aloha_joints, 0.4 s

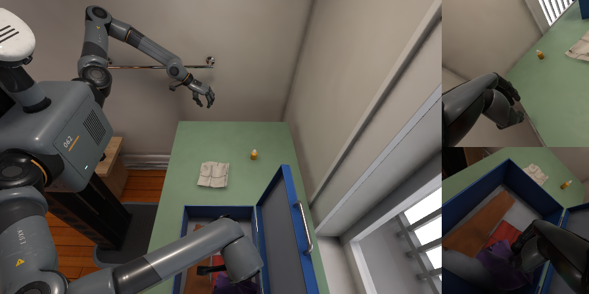R joints 70 68 -75 86 101 -74 -60, 598 -327 104, 1 -45 -89, -1 89 -45, 0, tips 16 33 123, 24 49 124, 6 50 124, -13 48 121. L joints 58 125 -93 119 -64 11 159, 448 418 142, 12 4 -99, -98 16 -12, 22, tips 17 -27 123, 25 -66 125, 6 -66 125, -14 -66 121. Torso joints 619. Base. Camera 584 -450 825, -5 65 -76, 100 5 -2
[1.017, 2.179, -1.615, 2.075, -1.117, 0.193, 2.777, 0.23, 0.017, -0.027, 0.123, 0.025, -0.066, 0.125, 0.006, -0.066, 0.125, -0.014, -0.066, 0.121, 1.219, 1.187, -1.301, 1.506, 1.758, -1.294, -1.055, 0.00, 0.016, 0.033, 0.123, 0.024, 0.049, 0.124, 0.006, 0.050, 0.124, -0.013, 0.048, 0.121, 0.619, 0.000, 0.000, 0.000]

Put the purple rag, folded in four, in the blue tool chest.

[1.018, 2.180, -1.616, 2.076, -1.117, 0.193, 2.776, 0.24, 0.017, -0.027, 0.124, 0.025, -0.067, 0.124, 0.006, -0.066, 0.125, -0.014, -0.066, 0.121, 1.218, 1.129, -1.337, 1.534, 1.675, -1.273, -0.961, 0.00, 0.018, 0.051, 0.117, 0.023, 0.040, 0.121, 0.006, 0.046, 0.122, -0.012, 0.048, 0.121, 0.619, 0.000, 0.000, 0.000]
